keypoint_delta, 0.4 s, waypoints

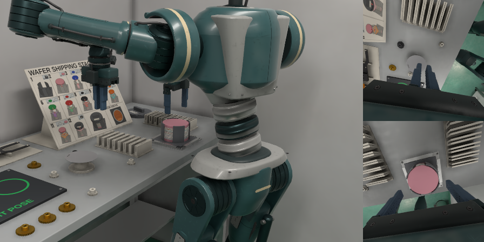R -4 400 1511, 2 100 0, 51 -1 86, 110. L -239 340 1267, 0 100 -1, 86 -1 -50, 12. Base. Camera 533, 1 29 96, 100 -4 0

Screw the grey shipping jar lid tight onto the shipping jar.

R499493500500500500500500500 L500500500 B500500500
